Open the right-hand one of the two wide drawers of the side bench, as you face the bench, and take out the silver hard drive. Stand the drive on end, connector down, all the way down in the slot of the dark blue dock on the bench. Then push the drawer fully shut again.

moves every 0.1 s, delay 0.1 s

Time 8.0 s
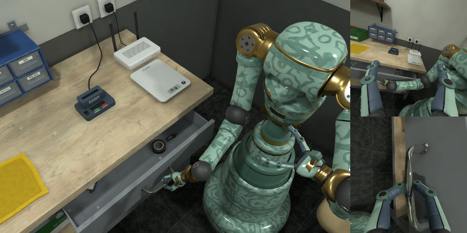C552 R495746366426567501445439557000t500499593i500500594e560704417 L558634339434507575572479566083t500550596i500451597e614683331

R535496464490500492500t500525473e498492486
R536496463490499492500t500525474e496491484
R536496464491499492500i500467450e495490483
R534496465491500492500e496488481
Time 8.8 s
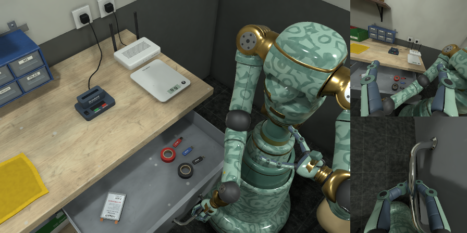C552 R521747338443581483434468569000t500500592i500502595e557697405 L558634339434507575572479566083t500550596i500451597e614683331

R510497491497500498500t500524475i500465449e498493492
Rt500518485i500468466
Rt500501499i500485490
Rt500487504i500509501
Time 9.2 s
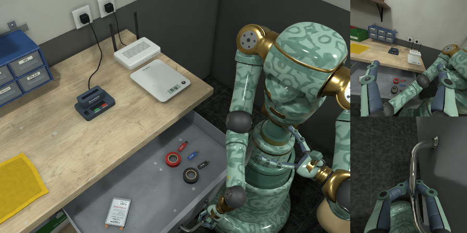C552 R524747334445581480434472570000t500500592i500502595e557695403 L558634339434507575572479566083t500550596i500451597e614683331

R501497500t500486505i500511501
hold
Rt500494501i500507500
Rt500498500
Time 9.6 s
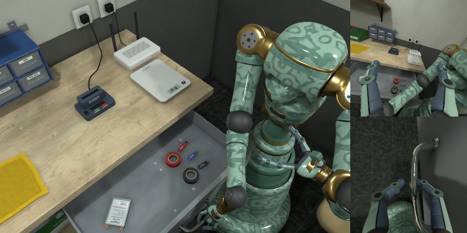C552 R525746334445581480434472570014t500487597i500512597e557695403 L558634339434507575572479566083t500550596i500451597e614683331

R500499502i500501500
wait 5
R500498502
hold
R500499502
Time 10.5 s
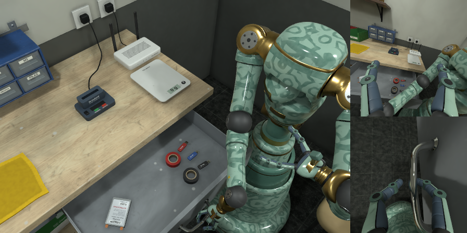C552 R525746334445581480434472570017t500486596i500514597e557695403 L558634339434507575572479566083t500550596i500451597e614683331

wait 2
R502496502
R504493502
R507488503
R509481503500500499500e500504505
